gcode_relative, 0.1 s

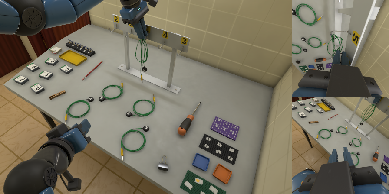R 376 96 974, 67 51 -54, 74 -51 43, 22. L 775 215 1052, 25 -17 -95, 97 4 24, 7. Camera 269 -224 1424, 52 42 -74, 65 -76 2

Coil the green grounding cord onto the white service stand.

T2 G91 G1 X-1.2 Y-0.3 Z5.5 A0.0 B0.0 C0.0 S19.4
